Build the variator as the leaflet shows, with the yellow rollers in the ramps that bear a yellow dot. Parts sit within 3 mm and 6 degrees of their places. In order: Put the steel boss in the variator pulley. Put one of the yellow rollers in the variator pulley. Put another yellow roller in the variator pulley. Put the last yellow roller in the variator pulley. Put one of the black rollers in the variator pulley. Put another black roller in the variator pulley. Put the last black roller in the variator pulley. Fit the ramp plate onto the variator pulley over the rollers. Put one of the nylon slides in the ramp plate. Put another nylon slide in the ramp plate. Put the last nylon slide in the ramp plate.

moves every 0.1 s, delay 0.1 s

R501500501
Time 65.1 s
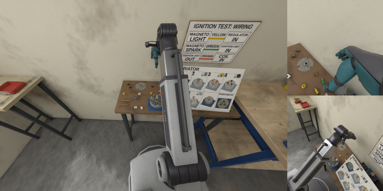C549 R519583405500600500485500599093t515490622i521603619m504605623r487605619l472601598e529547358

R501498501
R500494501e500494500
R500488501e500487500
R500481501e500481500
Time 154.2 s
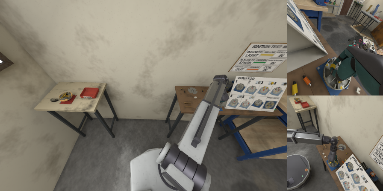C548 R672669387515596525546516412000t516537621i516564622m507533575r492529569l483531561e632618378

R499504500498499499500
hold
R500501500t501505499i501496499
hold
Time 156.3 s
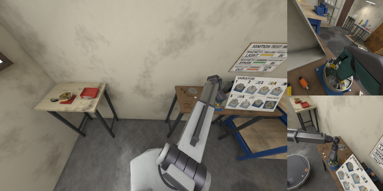C548 R672671387524597509547497412000t516536622i516565623m507533575r491529569l482531561e628624385

Rt500499500i500501500
Rt500495500i500503500m500501504r500501503l500500504
Rt500493500i500504500m500502507l500501506
Ri499503500m500501503
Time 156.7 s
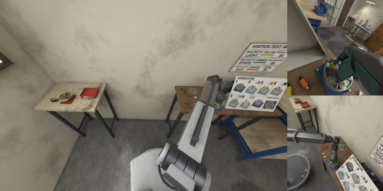C548 R672671387524597509547497412000t516535622i516566623m507533576r492529570l483531561e628624385

Rt499494500i499501500m500501503r499501503l500501504
Rt499495501i500499500m500501503r499501503
Rt498495501i500498500l500501502
Rr500500502l500501502
Rt498495501m500500502
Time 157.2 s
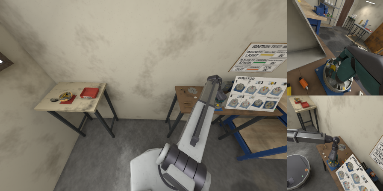C548 R672671387524597509547497412007t516529621i515567623m507536583r491531576l482532567e628624385

hold
R498498501t497495501l500500501
R495487503501497499500
R488476507502492499500t497495501
R473476515505482498500t500501500m499500501l500500501
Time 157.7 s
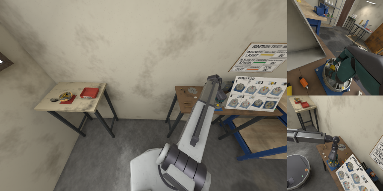C548 R671668388524596511550497414011t514525622i515567623m507536585r491531577l482532568e625619384

R459483524508472497500i500501500
R451495529510469497500t501503500m500501502r500500501l500500502
R449504531510468497500m500501501
R450511531510468497500
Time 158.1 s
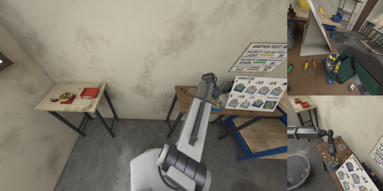C548 R653662398519593531579504439009t514527622i515567623m506536586r491531578l482532570e604617375

R450515530510469497500
R451518530510470498500
R451520530510469498500
R453521530510468497500
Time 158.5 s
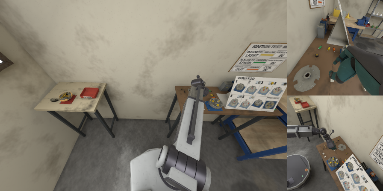C548 R634668410507588547597505475009t515528622i515567623m506536587r491531578l482532570e592623368

R457522527510468498500
R469519520509474499500
R481514513507481499500
R491508507504489499500
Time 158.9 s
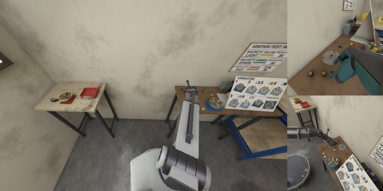C548 R616676421487581557598502519009t515528622i515567623m506536587r491531578l482532570e585634362

hold
hold
hold
hold
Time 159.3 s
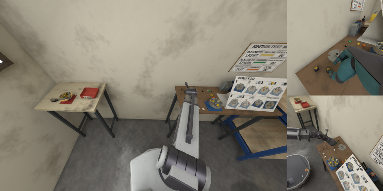C548 R614678423482579559596500529009t515528622i515567623m506536587r491531578l482532570e586636361

hold
hold
R499508507
R497515512
R497516513501500501500
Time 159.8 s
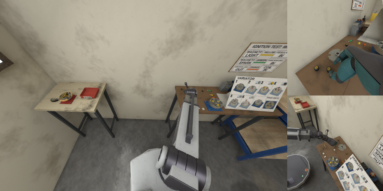C548 R613681426482579559596500528009t515528622i515567623m506536587r491531578l482532570e586639364

R497513510
R498507506500500500500
hold
hold
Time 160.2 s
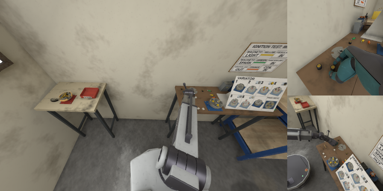C549 R613684428482579559596501528009t515528622i515567623m506536587r491531578l482532570e585642366

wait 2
Rt500504500i500499500
Rt500506500i500497500
hold
Ri500497500
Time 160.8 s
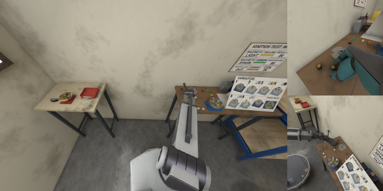C548 R613684428482579559596501528004t515532622i515566623m506536587r491531578l482532570e585642366

Ri500496500
Rt501505498i501496499m500499499r500500498l501500500
Rt501507498i501494499m500498496r500499496l501500497
Rl502499496
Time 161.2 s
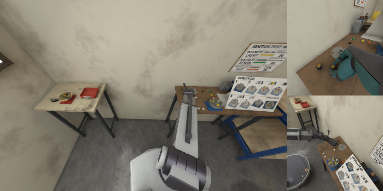C548 R613684428482579559596501529001t515534622i516564622m506536586r491531578l482532570e585642366

Rm500498496r500499496
Rm501498496r500499496l501499496
Rm501499496r500499496
Rm500499496r500499496l501500497
Rm500499497r500499496l501500498
R499494501495500498500m500500497
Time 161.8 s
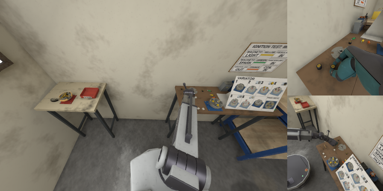C548 R613684428482579559596501528000t515534622i516564622m507533579r492529572l483531563e585642366

R499483500488499495500
R498479499478498492500
R497485499469497489500
R496493499464496487500
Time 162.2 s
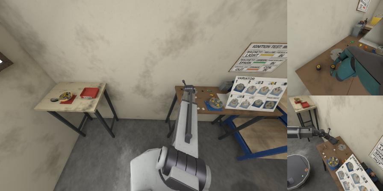C548 R612679427487589544595499530000t515534622i516564622m507533576r492529570l483531562e584633371

R496500498462496486500
R496505498461497486500
R496508499461497486500
R496510499464497487500
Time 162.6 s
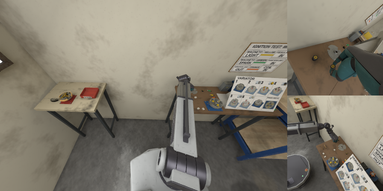C549 R611679423508598484593498537000t515534622i516564622m507533576r492529570l483531562e575628397

R496512500469497489500
R497512501478498492500
R498510501489499496500
R499506501
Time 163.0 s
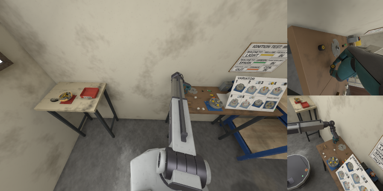C549 R611683422522583449592500540000t515534622i516564622m507533576r492529570l483531562e570636409

hold
R500501501
hold
hold
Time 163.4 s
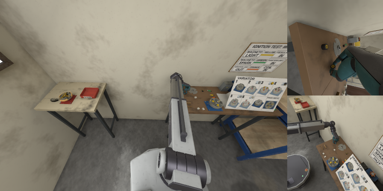C549 R610684422523583449592500540000t515535622i516564622m507533576r492529570l483531562e569637409

R500501500
hold
R501502500
hold
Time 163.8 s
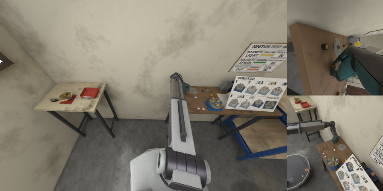C549 R610684422523583449592500540000t515535622i516564622m507533576r492529570l483531562e570637409

hold
hold
Rt501504499i501496499
Rt500501500i500499500r500500499
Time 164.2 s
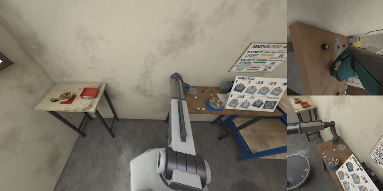C549 R611684422523583449592500540000t515535622i516564622m507533576r492529570l483531562e570637409

Rt500499500i500501500r500500501
Rr499500500
R500500500t500499500i500501500r500500499
Rt500499500r500500499
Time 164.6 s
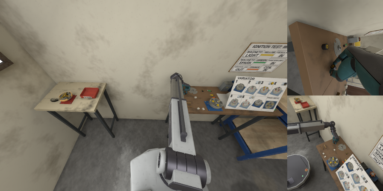C549 R611684422522583449592500540001t515533622i516565623m507533576r492529571l483531562e570638409

Rt500497500i499503500
Rt500493500i499505500m500501503r500501502l500500502
Rm500502507r500501503l499501505
Ri500502500m499502507l499501505
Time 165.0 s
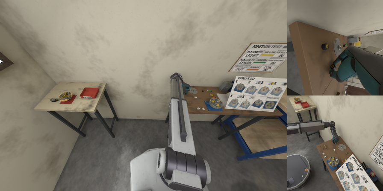C549 R611684422522583449592500540005t515530622i515567623m507533577r492529571l483531562e570638409

Rm499501506r500501503l499501505
Rm500501504r500501503l500500504
Rl500501504
Rm500501502r499501502
hold
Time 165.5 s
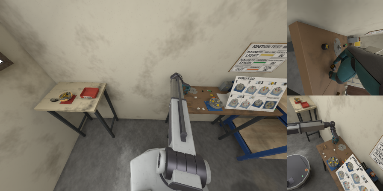C549 R611684422522583449592500540011t514526622i515569623m506536586r491531577l482532570e570638409

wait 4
R500499501
hold
hold
hold
R500499499501488505500
